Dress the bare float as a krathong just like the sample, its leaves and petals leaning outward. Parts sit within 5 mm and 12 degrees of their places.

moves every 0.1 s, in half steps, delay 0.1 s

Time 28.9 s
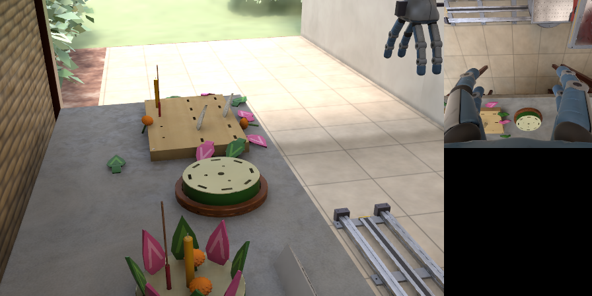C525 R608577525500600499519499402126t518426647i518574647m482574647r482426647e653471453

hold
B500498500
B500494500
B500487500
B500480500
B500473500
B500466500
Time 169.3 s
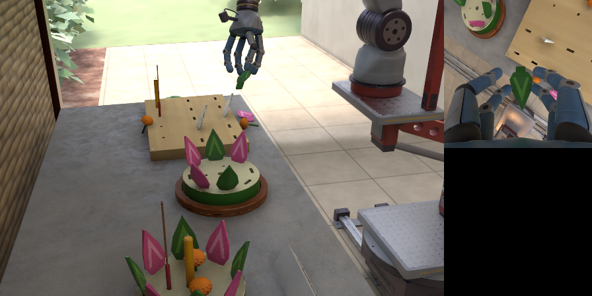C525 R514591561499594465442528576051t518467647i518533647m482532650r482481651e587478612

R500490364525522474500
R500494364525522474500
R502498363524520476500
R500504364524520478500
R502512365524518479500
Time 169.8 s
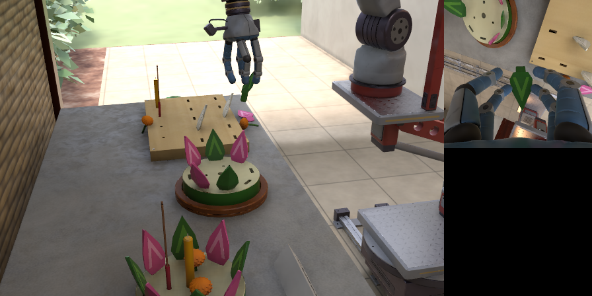C525 R514589531514598483460521589051t518467647i518533647m482532650r482481651e573490590

R501520366524518479500
R501534368523516481500
R500544376521516485500
R499560394518514487500
R499568419516512488500
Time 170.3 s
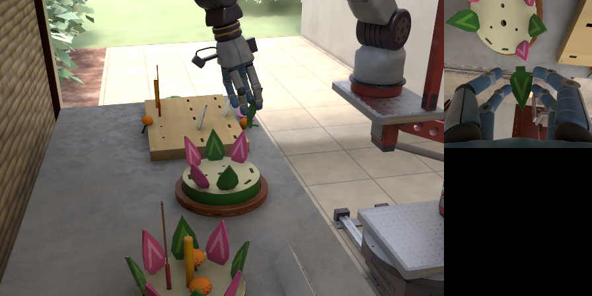C525 R514597499528596500476507597051t518467647i518533647m482532650r482481651e560519563

R500572449511508492500
R500562474507506495500
R500544490
R499530496
R500514500500500500500
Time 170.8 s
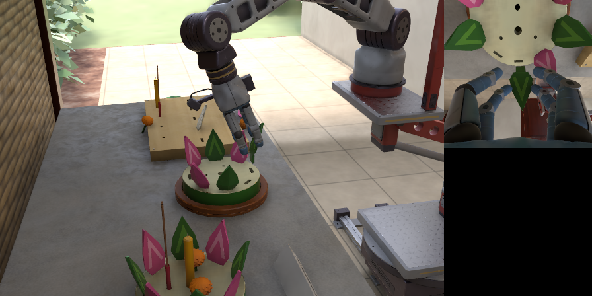C525 R514612489534594506481500598051t518467647i518533647m482532650r482481651e555535555

hold
hold
hold
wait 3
R498502500
R496502497500498500500
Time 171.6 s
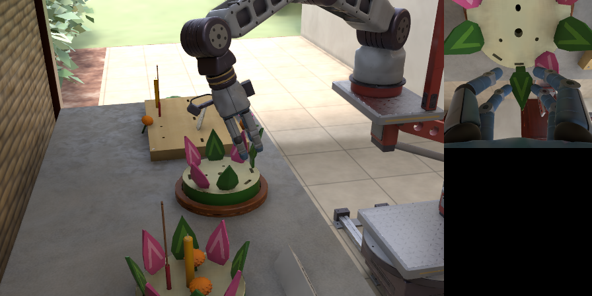C525 R514613489534594506481500598051t518467647i518533647m482532650r482481651e555535554

R495504495502496500500
R493504493
R495506495502498500500
R498506498
R504504501
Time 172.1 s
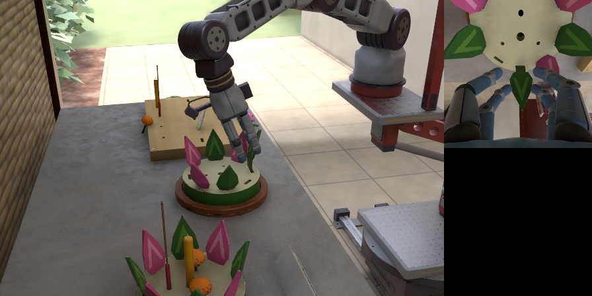C525 R513614489533594508479499598051t518467647i518533647m482532650r482481651e554539553

R504506501
R504506501
R502508500
R500508500
R500500500
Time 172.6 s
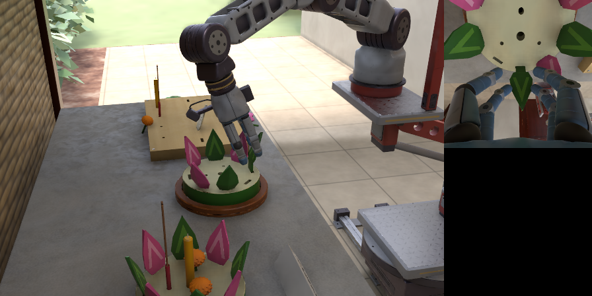C525 R513615489533594508479499598051t518467647i518533647m482532650r482481651e555539553

hold
hold
hold
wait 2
R500494498
R500488498
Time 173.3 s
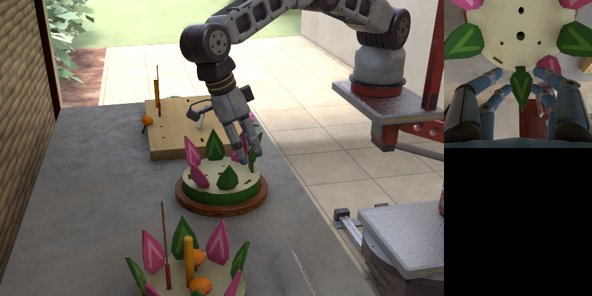C525 R513615489533594508479499598051t518467647i518533647m482532650r482481651e555539553

R500486500
R500486500
hold
R500496500
hold
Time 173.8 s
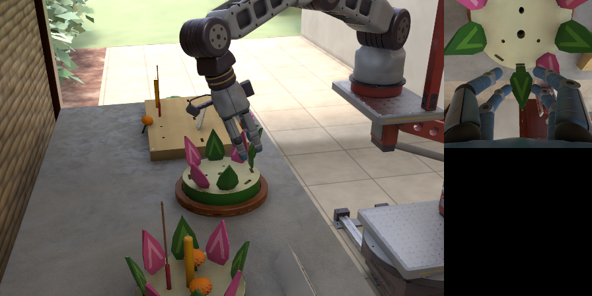C525 R513612488533594508479499598051t518467647i518533647m482532650r482481651e555538553

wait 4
R498502500
R498506500
R496508499
R496508499498500500500
R498508500
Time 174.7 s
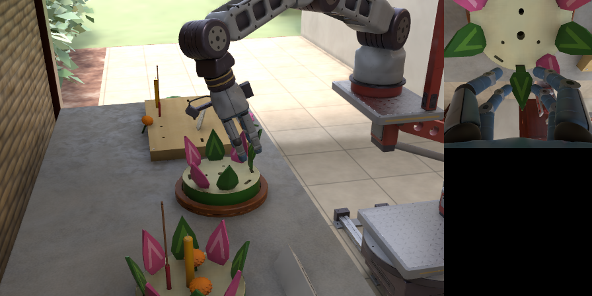C525 R513613488533594508479499598051t518467647i518533647m482532650r482481651e554539553

R502506500
R504504499
R504504501
R502506500
R500508500
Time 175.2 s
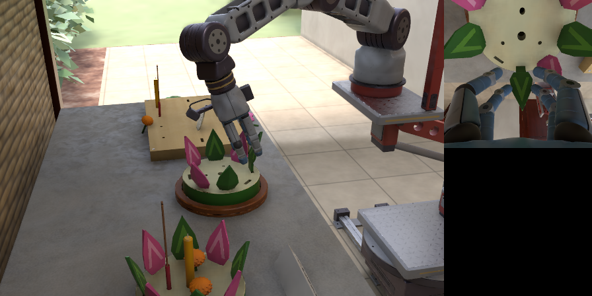C525 R513615488533594507479500598051t518467647i518533647m482532650r482481651e555538553

R500510500
R500510500
R500510500
R500510500
R500510500
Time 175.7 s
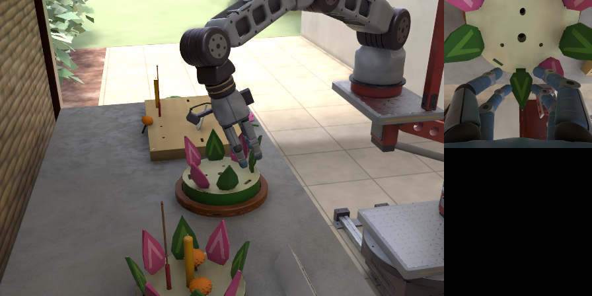C525 R513617488533594507479500598051t518467647i518533647m482532650r482481651e554539553

R500510500
R500512500
R500510500
R500508500
R500504500
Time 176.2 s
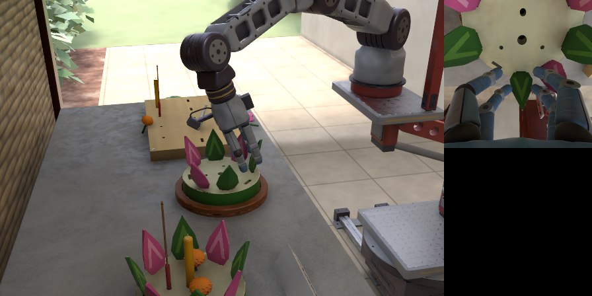C525 R513620488533594507479500598051t518467647i518533647m482532650r482481651e554540553

hold
hold
hold
Rm500503500r500490501
Rm500505500
Rm500506500r500490500
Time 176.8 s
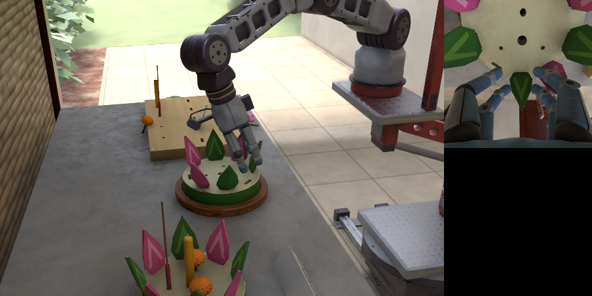C525 R513620488533594507479500598051t518467647i518533647m482534650r482475651e554540553

Rm500503499r500494498
Rm500500498r500494498
Rm500500498r500494498
Rm500500498r500494498
Rr500496498
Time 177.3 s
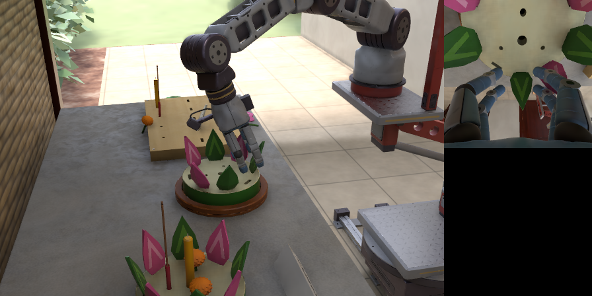C525 R513620488533594507479500598051t518467647i518533647m482536647r482465648e554540553

Rr500498498
hold
Rr500500499
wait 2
R500490500t500496500i500504500m500501500r500498500
R500478502500498500500t500492500i500508500m500505500r500495500
R499462504498498502500t500489500i500511500m500508500r500492500
